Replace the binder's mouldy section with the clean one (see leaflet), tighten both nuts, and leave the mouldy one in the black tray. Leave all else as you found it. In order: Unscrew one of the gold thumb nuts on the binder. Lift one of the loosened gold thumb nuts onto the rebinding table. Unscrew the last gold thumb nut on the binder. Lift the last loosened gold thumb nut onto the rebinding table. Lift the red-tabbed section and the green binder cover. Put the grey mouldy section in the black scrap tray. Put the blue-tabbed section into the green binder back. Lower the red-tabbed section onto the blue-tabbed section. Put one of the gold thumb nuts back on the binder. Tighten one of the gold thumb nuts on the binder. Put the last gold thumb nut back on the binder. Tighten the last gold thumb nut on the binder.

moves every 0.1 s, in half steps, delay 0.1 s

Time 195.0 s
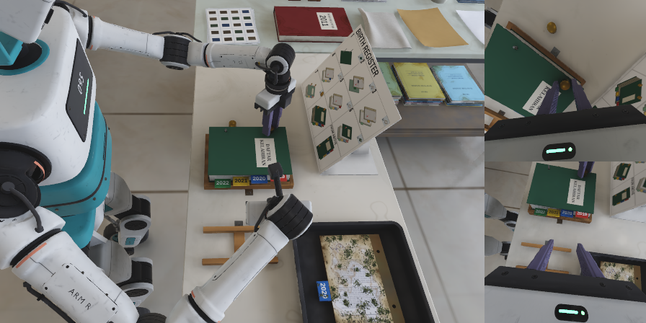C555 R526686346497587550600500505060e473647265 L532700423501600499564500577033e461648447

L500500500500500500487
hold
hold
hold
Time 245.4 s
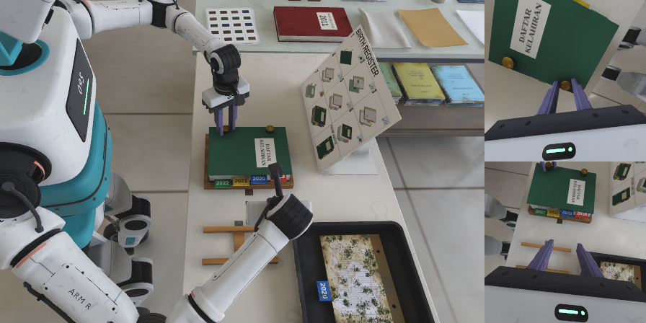C555 R526686346497587550600500505060e473647265 L497700421500600500423500436033e448636478

L500500500500396500500
L500500500500396500500
L500500500500396500500
L500500500500394500500
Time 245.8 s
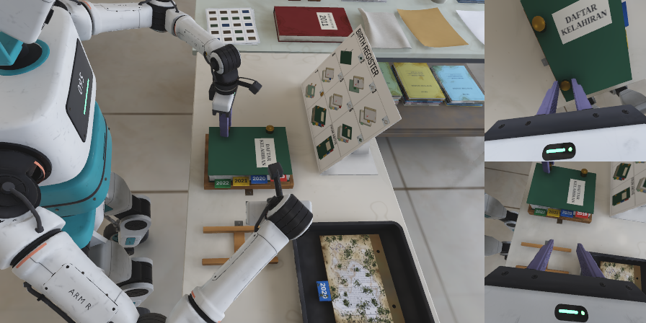C555 R526686346497587550600500505060e473647265 L497700421500600500501500400033e447640477

L499500498500396500500
L499500498500396500500
L500500500500396500500
L500500500499396498500
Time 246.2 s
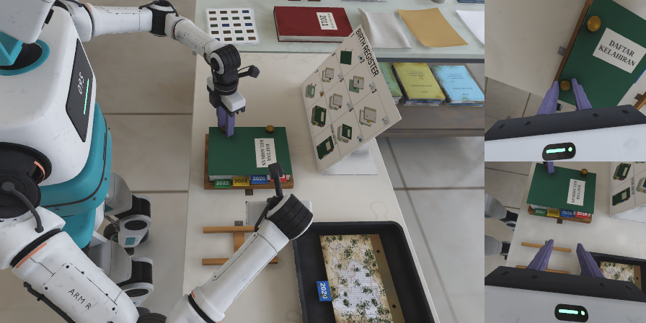C555 R526686346497587550600500505060e473647265 L497700421500600500565500424033e447642477

L500500500500402500500
L500500500500440500500
L500500500500480500500
hold
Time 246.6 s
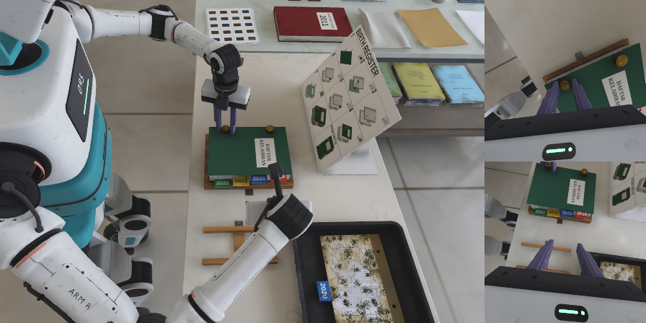C555 R526686346497587550600500505060e473647265 L497700421500600500598499480033e446645476

L500500500500500500467
hold
hold
hold
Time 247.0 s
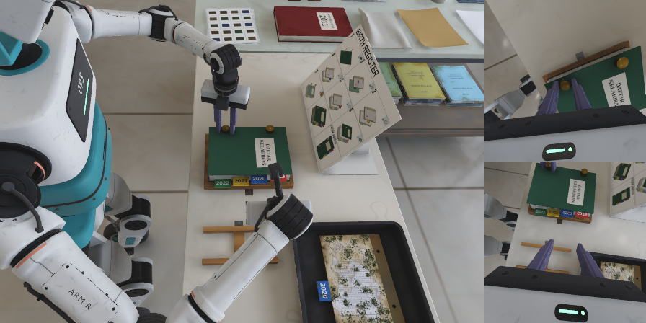C555 R526686346497587550600500505060e473647265 L497700421500600500598499480026e446645476

hold
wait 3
L500500500500544500500
L500500500500588500500
L500500500502604499500
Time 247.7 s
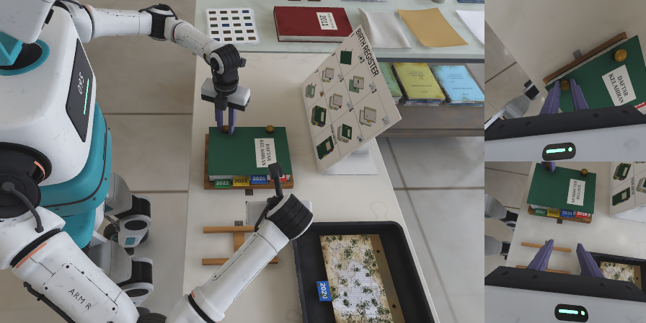C555 R526686346497587550600500505060e473647265 L497700421500600499587499450025e446644476

L500500500502604499500
L500500500501606502500
L500500500501606502500
L500500500500606500500
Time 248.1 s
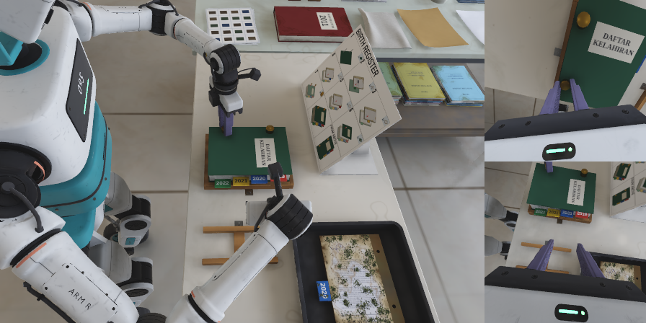C555 R526686346497587550600500505060e473647265 L497700421500600500535500406025e447641477

L500500500500606500500
L500500500502606499500
L500500500502604499500
L500500500500604500500
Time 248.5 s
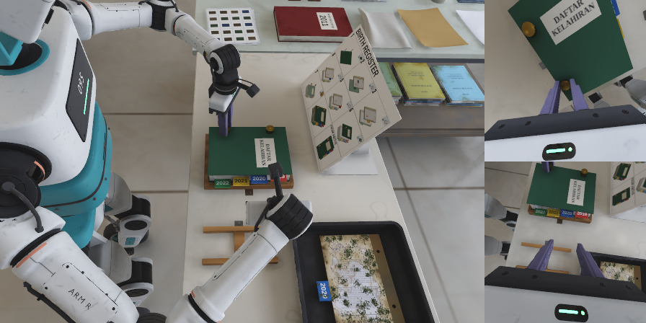C555 R526686346497587550600500505060e473647265 L497700421501600500457500410025e447638478

L500500500501606502500
L500500500503606500500
L500500500500606500500
L500500500500606500500
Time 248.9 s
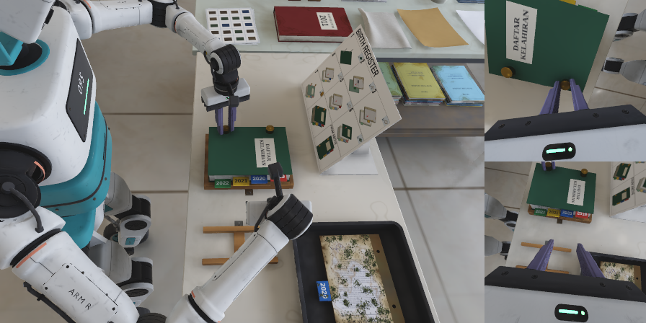C555 R526686346497587550600500505060e473647265 L497700421500600500405500467025e448635478

L500500500500604500500
L500500500500604500500
L500500500500606500500
L500500500502606499500
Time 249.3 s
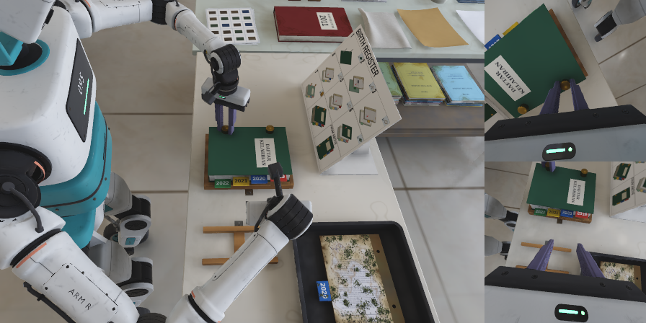C555 R526686346497587550600500505060e473647265 L497700421500600499410500544025e448633479

L500500500502606499500
L500500500500606500500
L500500500501606502500
L500502500503606500500
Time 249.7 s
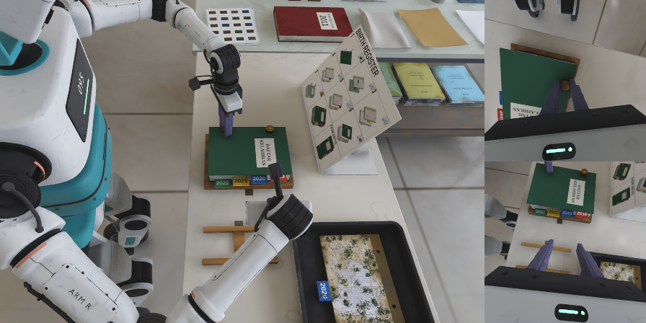C555 R526686346497587550600500505060e473647265 L497700421500600500478500598026e449631479

L500502500502598499500
L500500500500562500500
hold
L498500501500506500500
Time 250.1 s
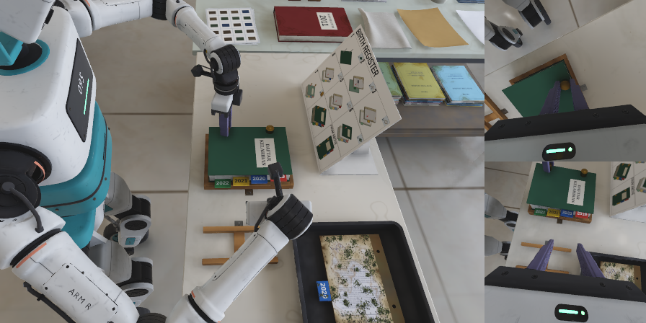C555 R526686346497587550600500505060e473647265 L497700421500600500524500597025e449630479

hold
hold
L498500501501502502511
hold
hold
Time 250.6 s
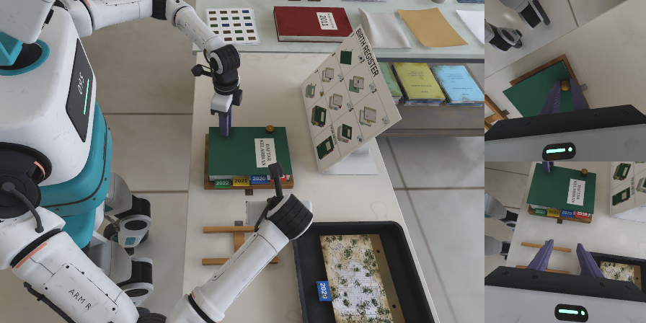C555 R526686346497587550600500505060e473647265 L497700421500600500525500597025e449630479

hold
hold
hold
L502500499
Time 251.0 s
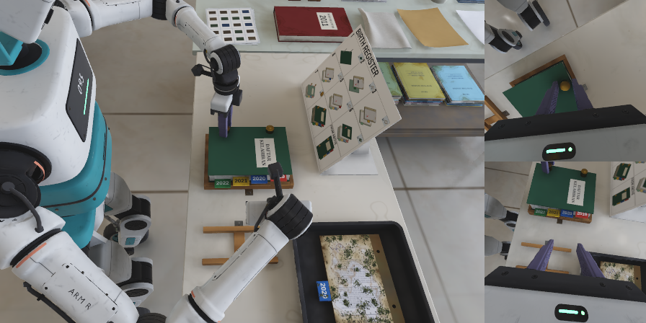C555 R526686346497587550600500505060e473647265 L497700421500600500526500597036e449630479

hold
hold
hold
L501476502499500498524
L499452506500500497500
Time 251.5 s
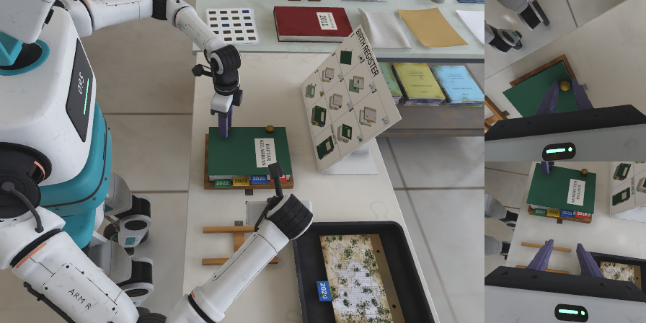C555 R526686346497587550600500505060e473647265 L497700421500600500526500597036e449630479

L498446520503500490500
L496454536503500485500
L495462555506500478500
L493466566506500472500
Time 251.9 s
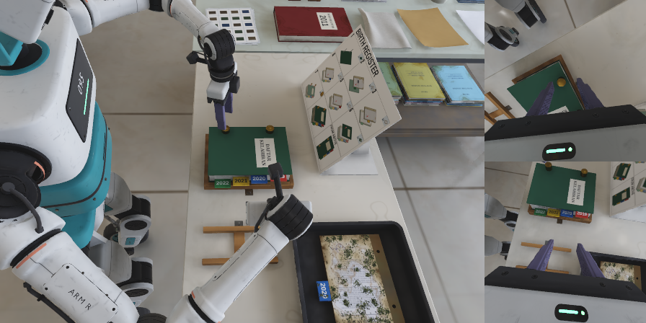C555 R526686346497587550600500505060e473647265 L496690425507600501526497597060e445625484

L493468569507500469500
L493468569507500469500
L493466569508500471500
L492468565506500472500
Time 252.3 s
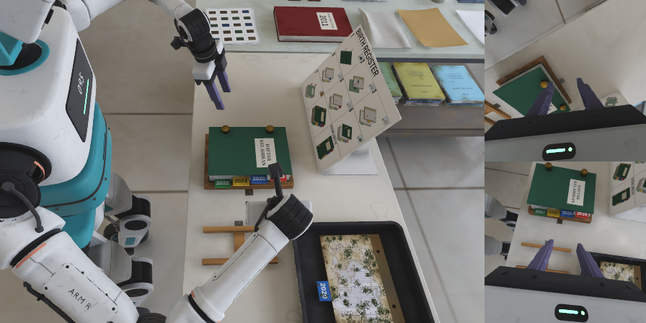C555 R526686346497586550600500505060e473647265 L495682442532594507523485596060e424621498

L495480539505500484500
hold
L503500500500500500500
hold
